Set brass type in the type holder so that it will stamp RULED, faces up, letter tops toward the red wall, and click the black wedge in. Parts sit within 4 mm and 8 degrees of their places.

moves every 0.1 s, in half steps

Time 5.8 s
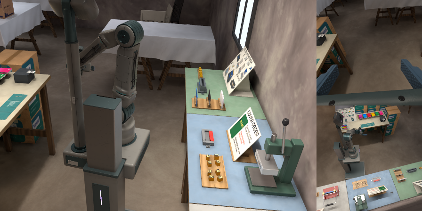C530 R405675648490546588599506508110e478597567

B500500530
B500500522
R502500502 B500500514
B501500506
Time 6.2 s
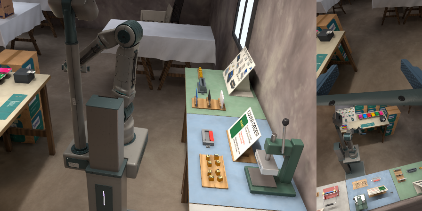C530 R399675644483546587599506515110e477597568

B509500501
B524500499
B540500499
B552500499
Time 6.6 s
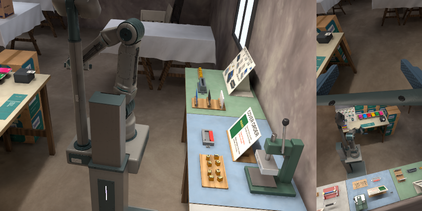C530 R401675651483546587599506515110e478597576

B557500499
B554500499
B545500499
R500498498 B530500500
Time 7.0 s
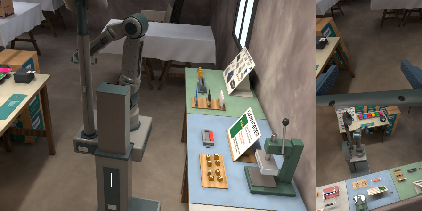C530 R405675675484546587599506515110e482597597

hold
hold
hold
hold
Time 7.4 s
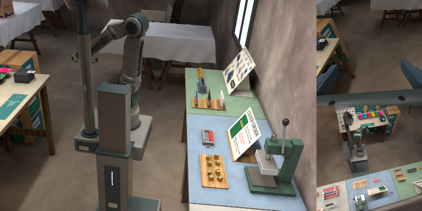C530 R405675676484546587599506515110e482597600

hold
hold
hold
E492500
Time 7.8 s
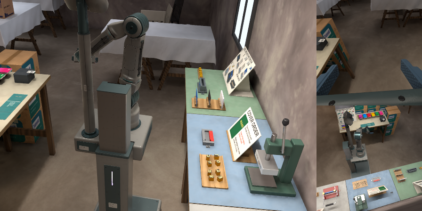C530 R405675676484546587599506515110e482597600

E472500
E442500
E408500
E378500
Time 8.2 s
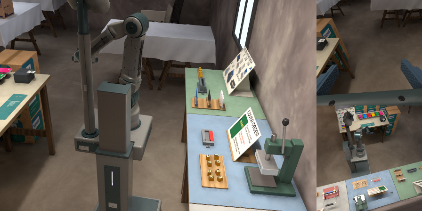C530 R405675676484546587599506515110e482597600

E354500
E339500
E334500
E340500
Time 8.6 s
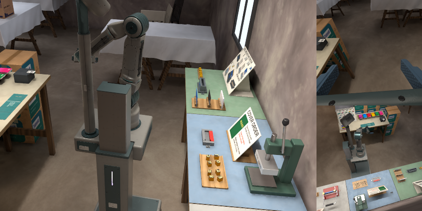C530 R405675676484546587599506515110e482597600

E355500
E380500
E412500
hold
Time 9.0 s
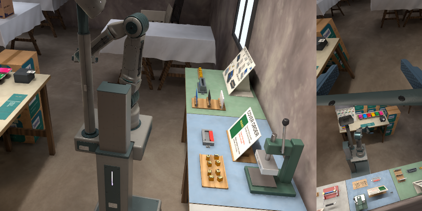C530 R405675676484546587599506515110e482597600

hold
hold
hold
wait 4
R504502502500502500500
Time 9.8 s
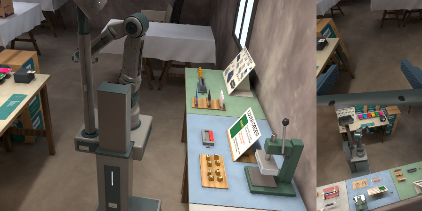C530 R405675676484546587599506515110e482597600

R512504508498506500500
R526508518496512500500
R540514526496518500500
R554518532494524498500
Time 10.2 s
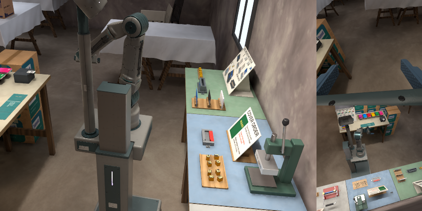C530 R409677679490548587599507508110e481597600

R570524538492530498500
R584528540490538500500
R602532539490544500500
R616534535488550498500
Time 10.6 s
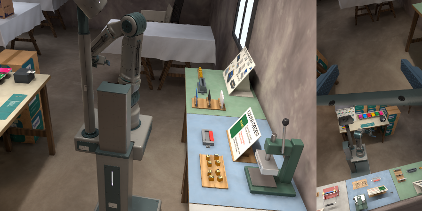C530 R426682687512553584598506483110e479597601

R632538529486556498500
R646540517486562498500
R658542503484568498500
R666542485484574498500
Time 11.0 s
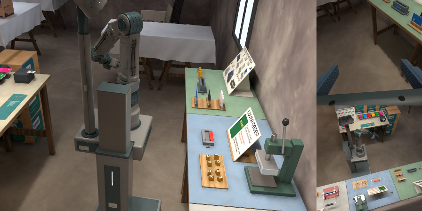C530 R454690691544561566583501444110e475597603

R672542465482578498500
R672540443482584498500
R668538421482588500500
R655536399482590500500
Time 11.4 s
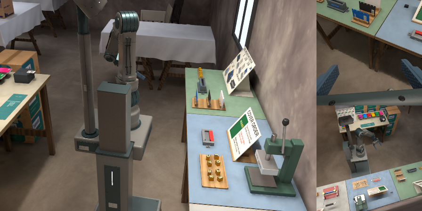C530 R488698680571566525540492409110e471597608

R637532385482590502500
R617528381482586504500
R599526387486580506500
R587526401492568508500
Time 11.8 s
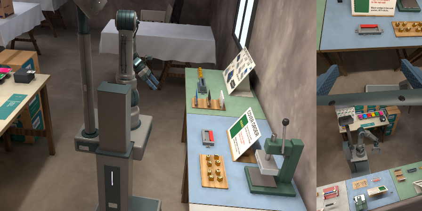C530 R513704658568568474483481403110e470597615

R580528424498552510500
R580530448506536514500
R584530468512520514500e522504518
R592530481516506512500e528502512
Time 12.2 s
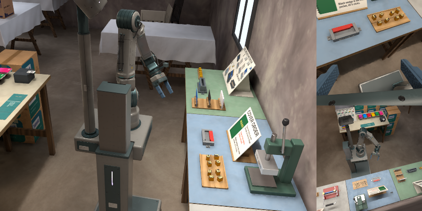C530 R527710646554573458459480411110e472598620

R598528487520496510500
R600522489522490506500
R600518483520488504500
R600514475520486502500e532502500
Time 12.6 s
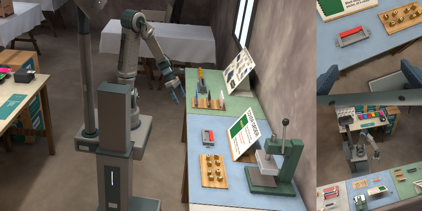C530 R549715642549582471462490408110e478599623

R598510467520486500500e534502494
R594506457518484498500e534502492
R588504451516482496500
R584506447514482496500
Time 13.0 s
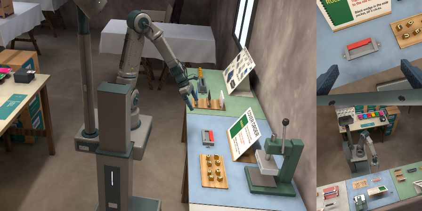C530 R568717634551585486471502404110e485600622

R578510446512480496500
R572518444510478496500
R566526444506476496500e566520518
R562534444504474496500e578528522
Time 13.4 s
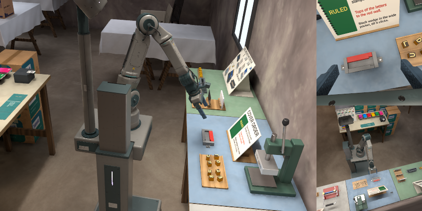C530 R582721622554584499485509402110e496602625

R560542442504474494500e588536521
R552548440504474492500e594544517
R548550436502474490500e598550507
R540550434500476490500e598552497
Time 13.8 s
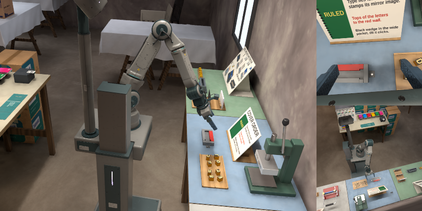C530 R593731610557581511504511401110e515611628

R534548432500478488500e594556485
R526546430502480486500e590558477
R520544428500482484500e584560468
R514540430500484484500
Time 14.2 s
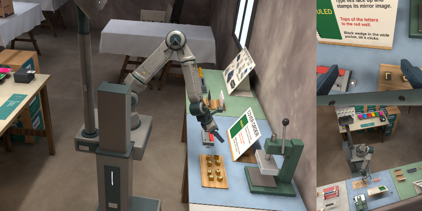C530 R598740596562576520519511402110e533622623

R510536432500486484500
R504532436500488484500
R500530438498490484500
R496526444498490484500
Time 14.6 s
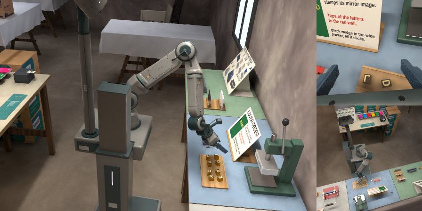C530 R600747583568569526529507404110e545633615

R492524448498492484500
R492520454498494486500
R492516460498496488500
R492514468498496490500
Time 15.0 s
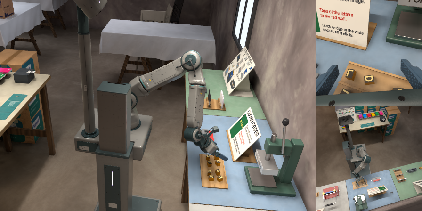C530 R598751573573563528534503406110e552641606

R492512474498496492500
R494508480498498494500
R496504486
R498502492500500498500
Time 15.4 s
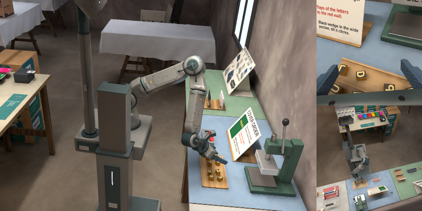C530 R597753569575560528535500406110e554645602

hold
hold
hold
R498510508500498500460
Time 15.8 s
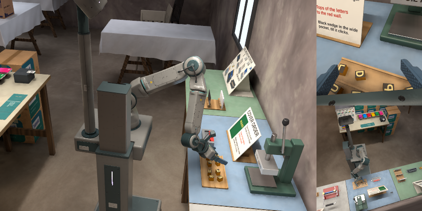C530 R597753568575559529535500407110e554646601

R496520514500498500460
R494532524500498500460
R492538530500496498463
R492534528
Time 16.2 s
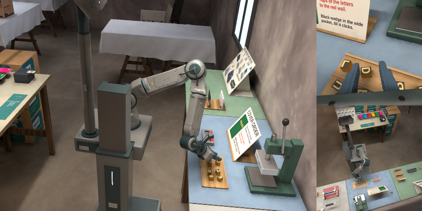C530 R595760573575559531538500407034e557650602

R494524520
R498512508
hold
hold
hold
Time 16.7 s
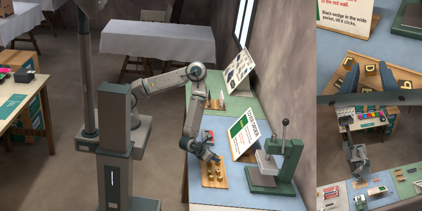C530 R595762575575559531538500407034e558653603

R506506504498498502500
R514516506
R520524508
R518526506
